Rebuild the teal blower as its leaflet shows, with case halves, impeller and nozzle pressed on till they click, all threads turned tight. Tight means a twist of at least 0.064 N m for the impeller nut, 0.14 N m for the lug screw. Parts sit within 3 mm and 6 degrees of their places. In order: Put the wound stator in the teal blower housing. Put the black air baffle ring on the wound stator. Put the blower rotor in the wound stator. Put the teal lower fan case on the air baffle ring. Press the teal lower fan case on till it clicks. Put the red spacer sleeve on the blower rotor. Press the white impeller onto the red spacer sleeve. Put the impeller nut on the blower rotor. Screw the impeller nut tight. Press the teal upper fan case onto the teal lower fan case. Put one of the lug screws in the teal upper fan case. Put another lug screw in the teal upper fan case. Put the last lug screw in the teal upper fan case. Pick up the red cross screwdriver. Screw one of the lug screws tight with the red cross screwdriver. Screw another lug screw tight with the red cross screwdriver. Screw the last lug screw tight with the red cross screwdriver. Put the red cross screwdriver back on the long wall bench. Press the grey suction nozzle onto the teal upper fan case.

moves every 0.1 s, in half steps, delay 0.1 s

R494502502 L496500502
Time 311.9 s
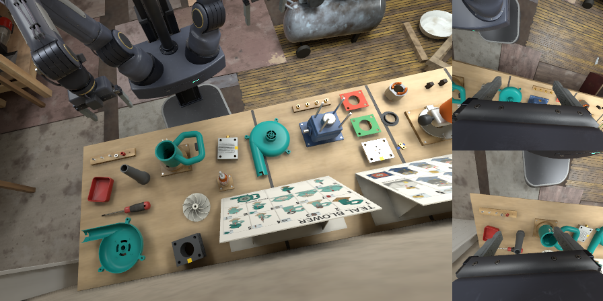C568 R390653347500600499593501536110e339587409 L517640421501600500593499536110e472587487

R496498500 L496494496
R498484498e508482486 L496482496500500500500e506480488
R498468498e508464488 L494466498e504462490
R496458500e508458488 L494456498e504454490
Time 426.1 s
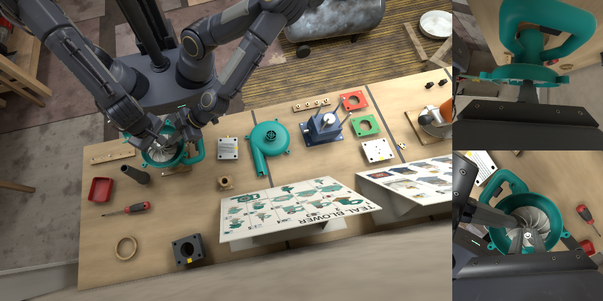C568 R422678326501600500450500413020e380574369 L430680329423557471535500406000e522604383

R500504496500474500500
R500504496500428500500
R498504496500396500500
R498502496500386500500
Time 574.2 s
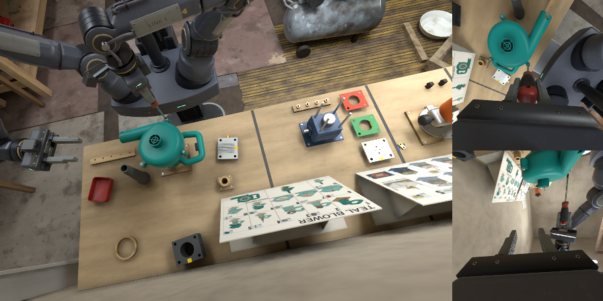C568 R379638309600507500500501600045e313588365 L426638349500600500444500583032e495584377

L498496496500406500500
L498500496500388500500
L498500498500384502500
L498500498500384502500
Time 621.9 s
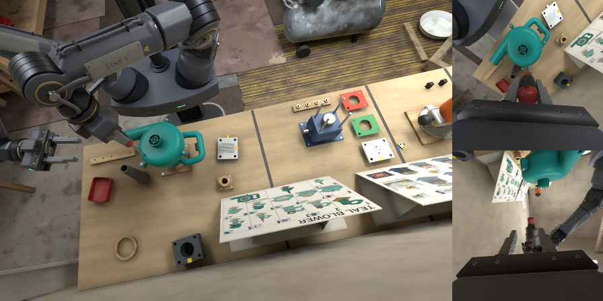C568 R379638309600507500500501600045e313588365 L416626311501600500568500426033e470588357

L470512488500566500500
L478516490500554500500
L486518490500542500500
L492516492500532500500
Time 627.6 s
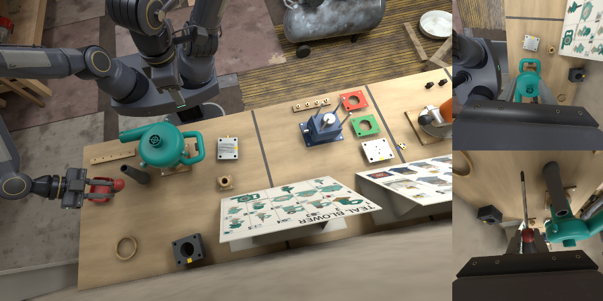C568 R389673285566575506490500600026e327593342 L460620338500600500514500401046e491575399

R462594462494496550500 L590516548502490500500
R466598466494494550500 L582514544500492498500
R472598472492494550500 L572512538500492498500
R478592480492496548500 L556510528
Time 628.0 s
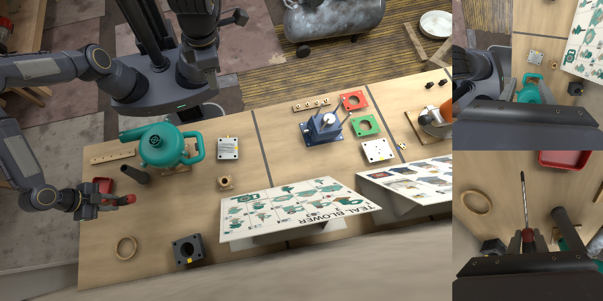C568 R382694277533594505486500599026e338598333 L479623349500600499521500402046e485572421

R482586488494496544500 L540508518502496498500
R488570492494496536500 L520506508
R492552494496496526500
R494540498498498514500 L498500496500500500500
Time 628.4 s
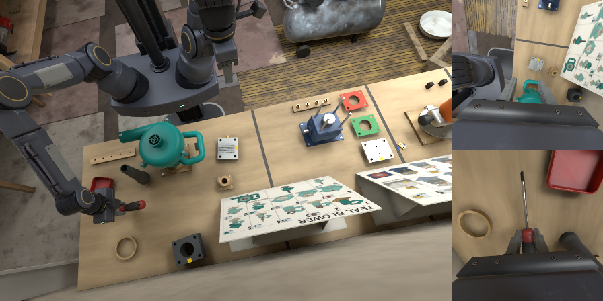C568 R379710275504600500483500599026e353602326 L486624354500600500523500403046e481572427

R498534498
R498530498
R500528496
R500524496e516484512
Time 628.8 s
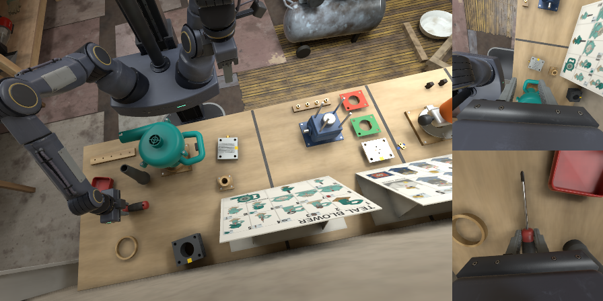C568 R378717275500600500483500599026e357605323 L486624354500600500523500403046e481572427

R500520496
hold
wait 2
R498504496500500500514
hold
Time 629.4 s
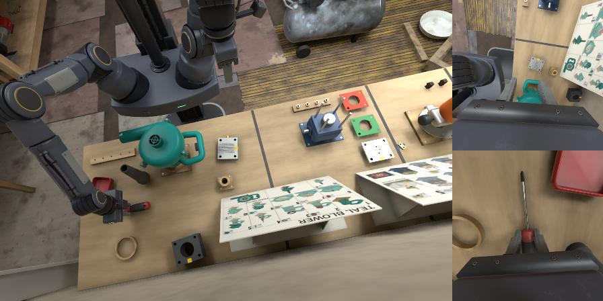C568 R378719275500600500483500599026e358607322 L486624354500600500523500403046e481572427

hold
hold
hold
hold
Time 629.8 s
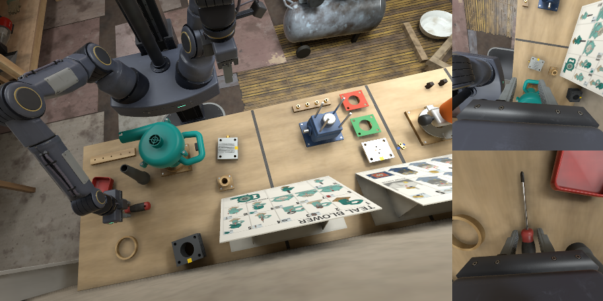C568 R378719275500600500483500599040e358607322 L486624354500600500523500403046e481572427

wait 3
R500504496
hold
hold
R500504496
hold
hold
R500482496
R500458496500500500508
R500436500
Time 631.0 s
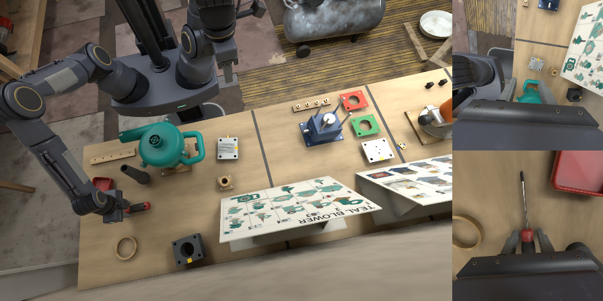C568 R378718275500600500483500599040e358606323 L486624354500600500523500403046e481572427

R502422508
R508412522
R514408536
R516410546502498500500
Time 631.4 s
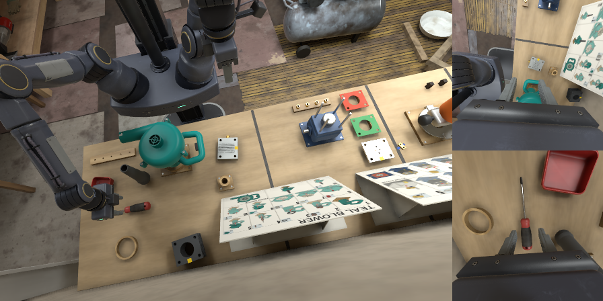C568 R379701278500600499483501599048e356596331 L486624354500600500523500403046e481572427

R520414554
R524420564
R524434570
R526456572
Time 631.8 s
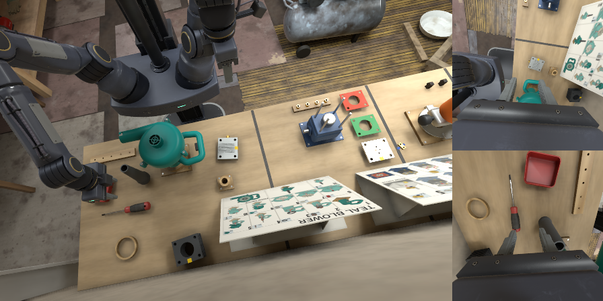C568 R384681291500600499482501598048e353583346 L486624354500600500523500403046e481572427

R526478570
R518508550
R508528526
R502524508
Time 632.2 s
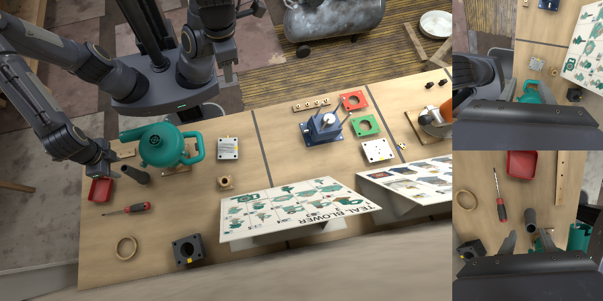C568 R389675306500600499482501598048e351577356 L486624354500600500523500403046e481572427

R500510498
hold
hold
hold
hold
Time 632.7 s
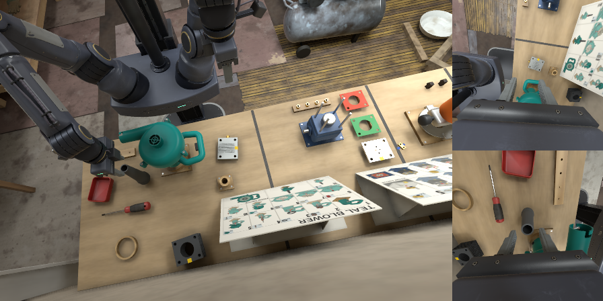C568 R390678307500600500482500598048e351577356 L486624354500600500523500403046e481572427

hold
R498520496
R498538496
R498548496
R500548496
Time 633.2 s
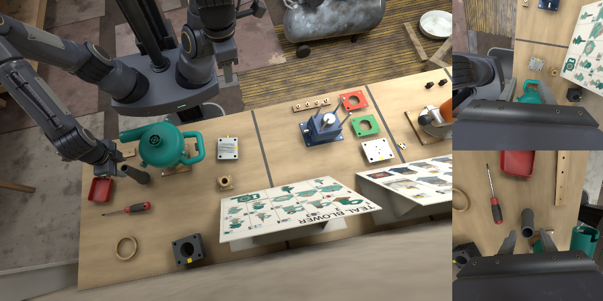C568 R390683307500600500482500598048e352578354 L486624354500600500523500403046e481572427

R500542496
R498532496
R498518496
hold
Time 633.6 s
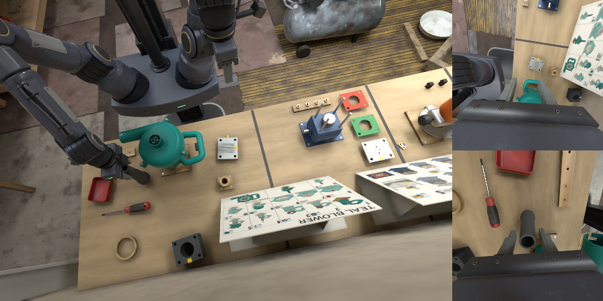C568 R389690307500600500482500598048e355581349 L486624354500600500523500403046e481572427

hold
R500502496500500500460
R500502496500500500460
R498502496500500500460
R498504498500500500460
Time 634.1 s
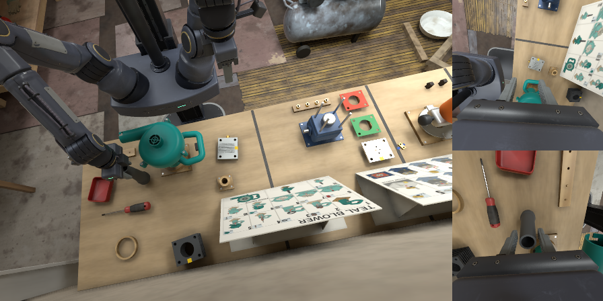C568 R390690307500600500482500598035e355581349 L486624354500600500523500403046e481572427

R498504498500500498490
R500504496502500500490
R500504496502500500490
hold
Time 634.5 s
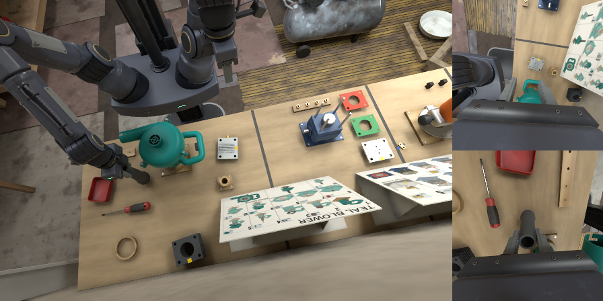C568 R390690307499600500482500598033e355581349 L486624354500600500523500403046e481572427

hold
hold
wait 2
R500482496
R500460496
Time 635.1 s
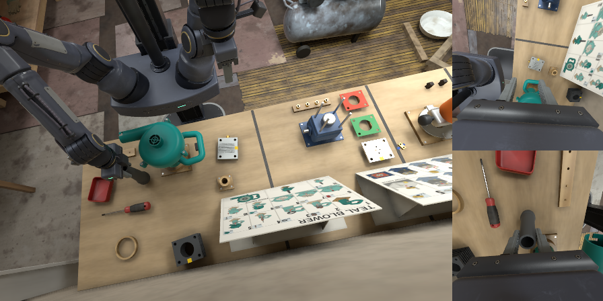C568 R389690307500600500482500598033e355581349 L486624354500600500523500403046e481572427

R500438496 L498502496
R500420498
R500408498
R502400498
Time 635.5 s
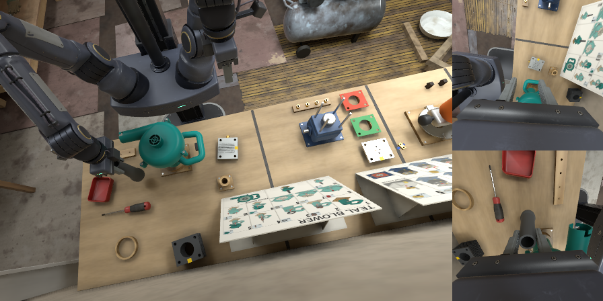C568 R390674307500600500482500598033e351577356 L486624354500600500523500403046e481572427

R504396500
R506396502
R510398502
R516398504
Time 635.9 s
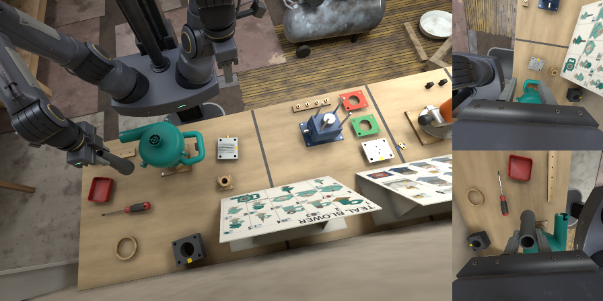C568 R391651308500600500482500598033e347574365 L486624354500600500523500403046e481572427

R522400508
R530404514e506488532
R548420526
R566440536
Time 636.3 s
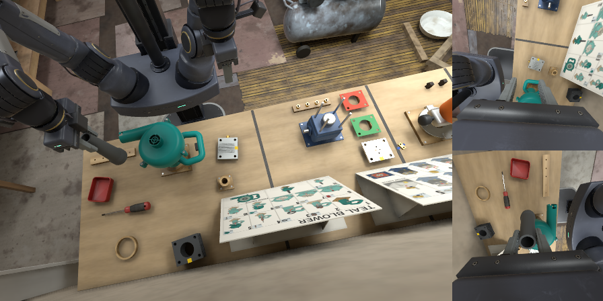C568 R397629311500600500482500598033e347573369 L486624354500600500523500403046e481572427

R578466542
R584486544
R578512540
R564532534
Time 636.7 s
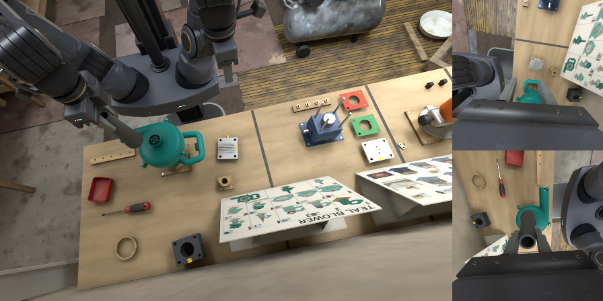C568 R414622321500600500482500598033e353572368 L486624354500600500523500403046e481572427

R540542520
R520538508
R506526500
hold
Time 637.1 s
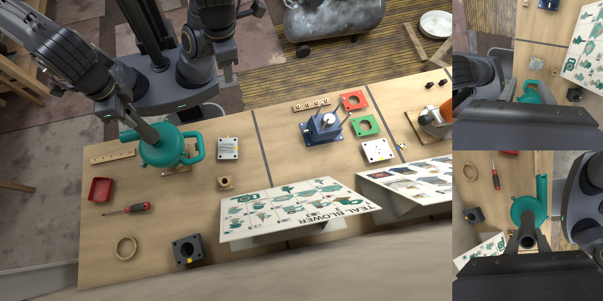C568 R422629326500600500482500598033e357572368 L486624354500600500523500403046e481572427

hold
hold
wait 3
R498514496
R498524496
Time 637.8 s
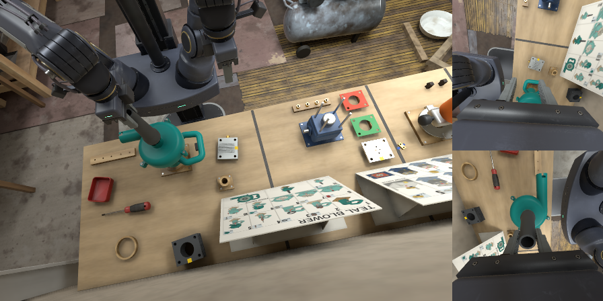C568 R422630326500600500482500598033e357572367 L486624354500600500523500403046e481572427

R496528496
R498524498
R498522498
R500520496
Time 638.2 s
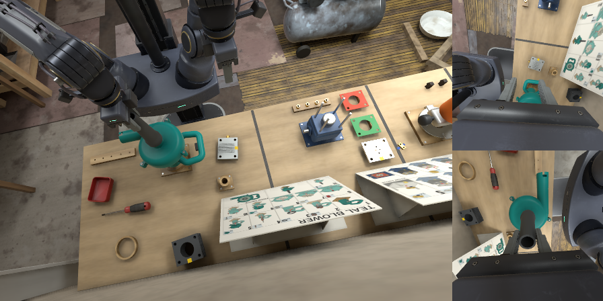C568 R422635326500600500482500598033e357572367 L486624354500600500523500403046e481572427

R498514496500500500500
hold
hold
hold
R498514496
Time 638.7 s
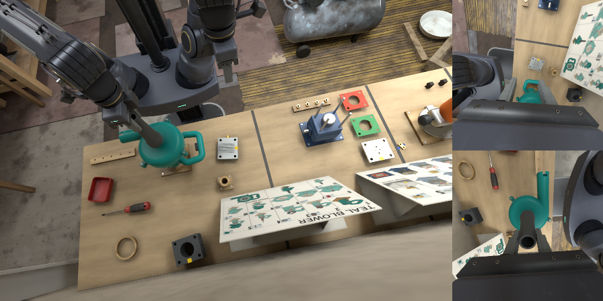C568 R422636326500600500482500598033e357572367 L486624354500600500523500403046e481572426

R498518496
R498522496
R498520496
R500522496
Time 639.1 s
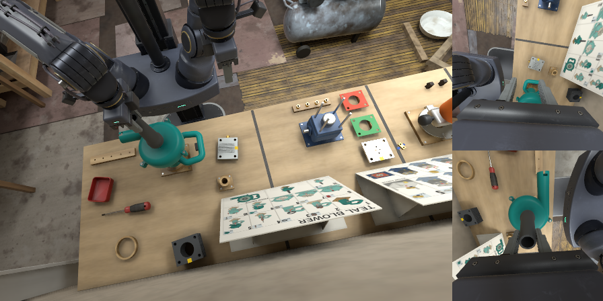C568 R422637326500600500482500598033e357572367 L486624354500600500523500403046e481572426

R500526494
R498528494
R498532494
R496534496
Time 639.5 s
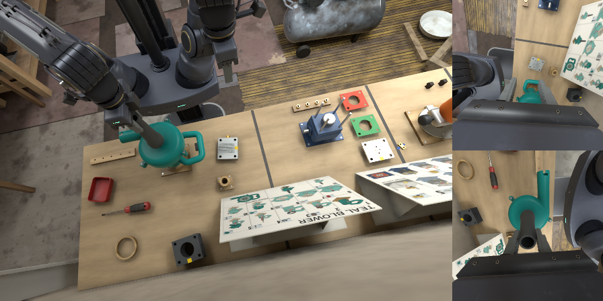C568 R422638326500600499482501598033e357572367 L486624354500600500523500403046e481572426

R496538496
R496534496
R496538496
hold
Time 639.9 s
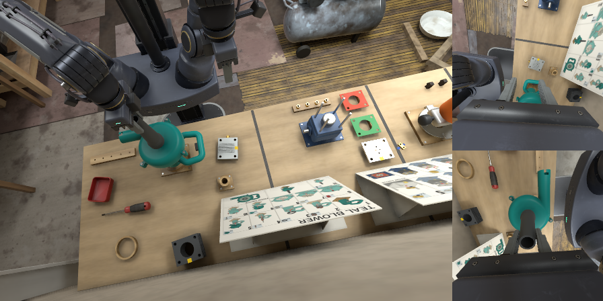C568 R422639326501600499483501598033e357572367 L486624354500600500523500403046e481572426

R498538496
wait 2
R498528496
R496518496
R498508498
R498502498
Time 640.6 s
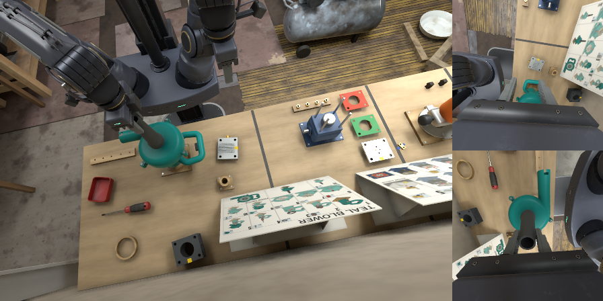C568 R422639326501600499483501599033e357572367 L486624354500600500523500403046e481572426

R498500498
hold
hold
hold
R498498496
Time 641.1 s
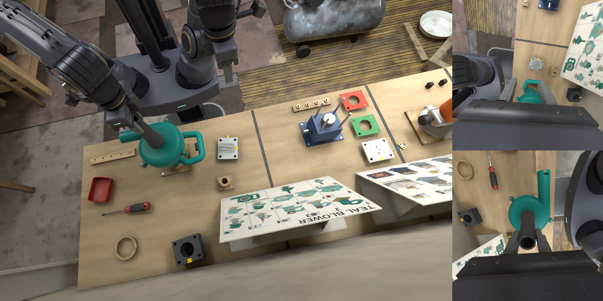C568 R422639326500600499483501599033e357572367 L486624354500600500523500403046e481572427

R498496496
hold
hold
hold
R498496498500498502517
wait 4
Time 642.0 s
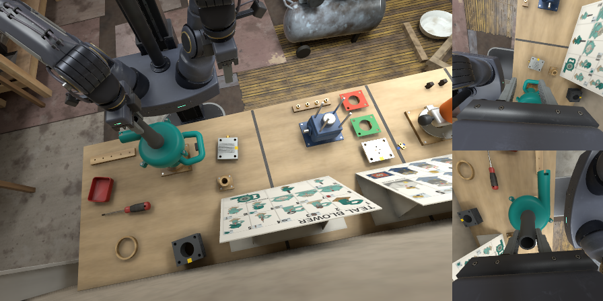C568 R422639326500600499483501598037e357572367 L486624354500600500523500403046e481572427

hold
R498506496502500500500
hold
R498504496
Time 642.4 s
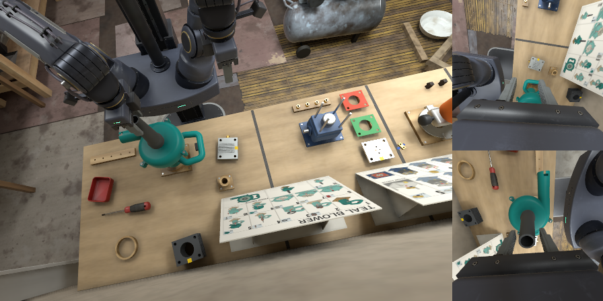C568 R422638326500600499482501598050e357572367 L486624354500600500523500403046e481572427

hold
hold
R498484496
R498462496
R498448498
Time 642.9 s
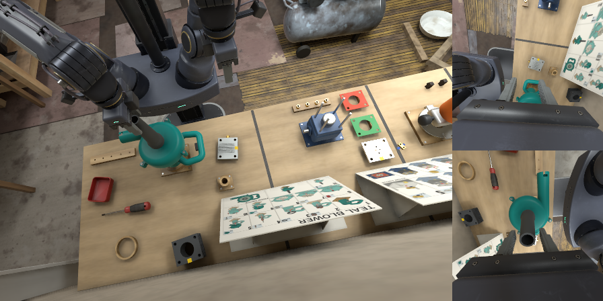C568 R422635326500600499482500598050e357572367 L486624354500600500523500403046e481572427

R492444498
R462458498500502500500
R428476498500504500500
R402492500500504500500
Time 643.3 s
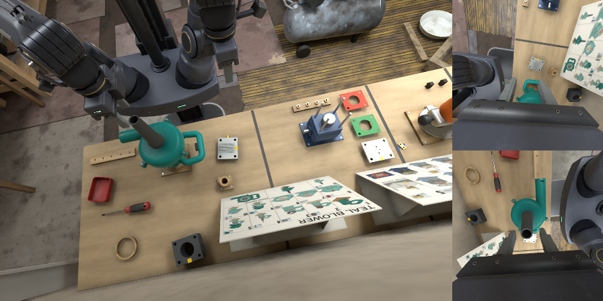C568 R417625326500600499483501599050e355572369 L486624354500600500523500403046e481572427

R396504500502504500500
R396510500502506500500
R394510500
R394508502500504502500
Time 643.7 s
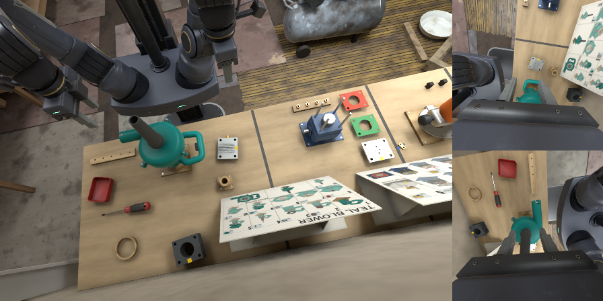C568 R394625327500600500487500599050e341571378 L486624354500600500523500403046e481572427

R394508500500506502500
R398510500500506500500
R396510500502504500500
R406508500502504500500
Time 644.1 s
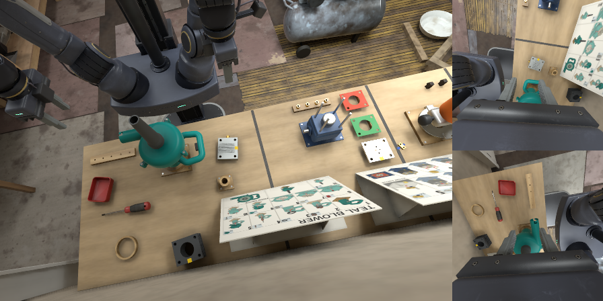C568 R372626328500600499491501600050e330573389 L486624354500600500523500403046e481572426

R420506498500504500500
R438506498
R456506498500502502500
R474504498
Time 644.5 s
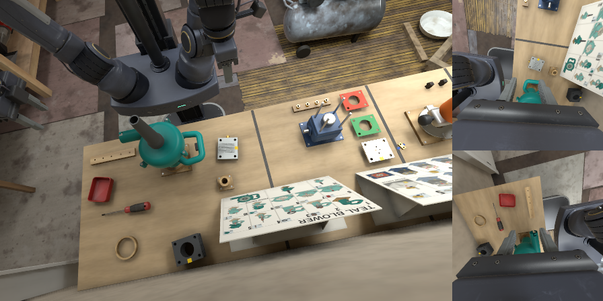C568 R356627329500600499493501600050e326575396 L486624354500600500523500403046e481572426

R490504496
hold
hold
hold
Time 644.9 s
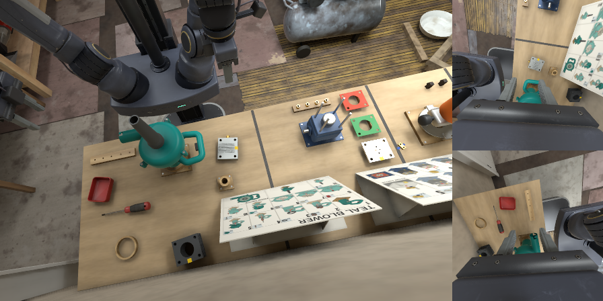C568 R354627329499600499493501600050e326575398 L486624354500600500523500403046e481572426

hold
hold
hold
hold
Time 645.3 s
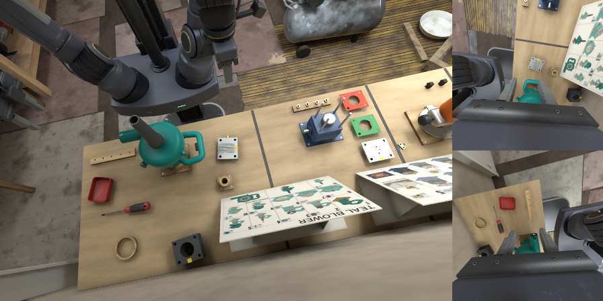C568 R354627329499600499493501600050e326575398 L486624354500600500523500403046e481572426

hold
hold
hold
hold
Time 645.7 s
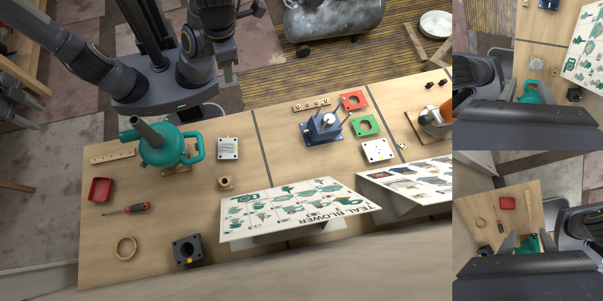C568 R354627329499600499493501600050e326575398 L486624354500600500523500403046e481572426

done
